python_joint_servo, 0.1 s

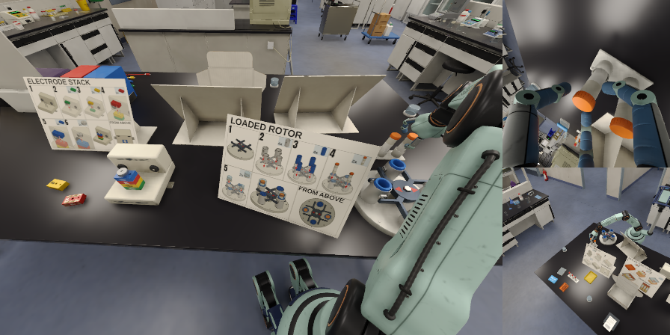R joints 59 30 78 20 36 -135, 368 -588 109, 30 -42 -86, 45 85 -26, 54, tips 0 -34 146, 30 17 147, -31 18 146. Torso joints 128. Base. Head -17 50. Camera 61 187 553, 61 -19 -77, -30 -95 0
arm.servo_j([1.038, 0.522, 1.364, 0.343, 0.623, -2.355])
arm.gripper.move(0.054)
arm.move_thumb(0.000, -0.034, 0.146)
arm.move_index(0.030, 0.017, 0.147)
arm.move_middle(-0.031, 0.018, 0.146)
torso.move(0.128)
base.move(0.000, 0.000, 0.000)
head.move(-0.302, 0.880)

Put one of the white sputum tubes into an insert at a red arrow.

arm.servo_j([1.037, 0.525, 1.369, 0.345, 0.616, -2.358])
arm.gripper.move(0.046)
arm.move_thumb(0.000, -0.033, 0.146)
arm.move_index(0.028, 0.016, 0.147)
arm.move_middle(-0.029, 0.017, 0.147)
